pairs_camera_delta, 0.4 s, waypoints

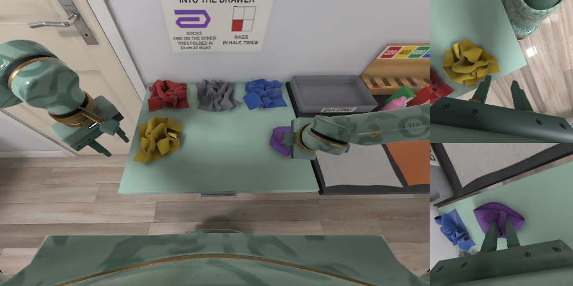R 247 -5 545, 5 7 100, -4 100 -6, 18. L -258 5 422, 1 50 87, -64 67 -38, 43. Base. Head 0 60. Camera 1271, 0 -50 -87

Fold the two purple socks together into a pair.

R: position x=-1 y=+20 z=-14 rotation rx=-0.9 ry=-0.2 rz=+0.0 grip=+4 | base forward=+0 left=+0 turn_left=+0.0 | head pan=+0.0 tilt=+0.1
